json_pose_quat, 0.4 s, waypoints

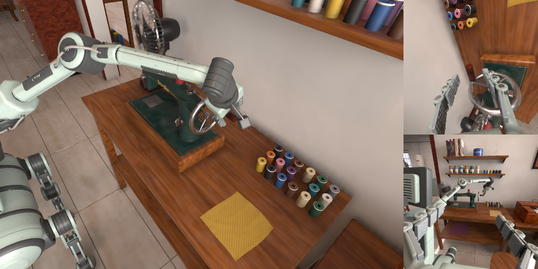R 422 -106 428, -12 99 -7, 97 10 -20, 116. L 504 728 255, -28 55 -79, -1 -82 -57, 58. Camera 848 309 682, -53 48 -70, 64 77 5
{"right": {"position": [0.422, -0.106, 0.428], "rotation": [0.554, -0.539, -0.494, -0.398], "gripper": 0.116}, "left": {"position": [0.504, 0.728, 0.255], "rotation": [0.296, -0.945, -0.035, 0.135], "gripper": 0.058}}

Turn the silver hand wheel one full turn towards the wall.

{"right": {"position": [0.422, -0.105, 0.428]}, "left": {"position": [0.500, 0.736, 0.244], "rotation": [0.295, -0.945, -0.035, 0.134], "gripper": 0.055}}
